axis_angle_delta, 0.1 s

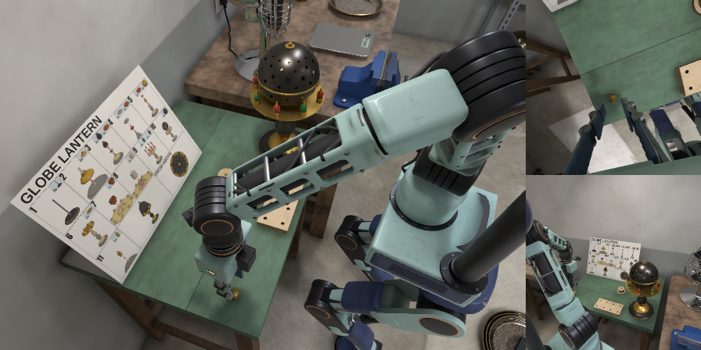R 324 365 91, 0 -1 -100, 5 -100 1, 37. Camera 136 575 799, 29 -54 -79, -88 -48 0

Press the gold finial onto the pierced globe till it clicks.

position: 0.0 0.0 -1.2; rotation: 0.92 -0.20 0.33 0.4
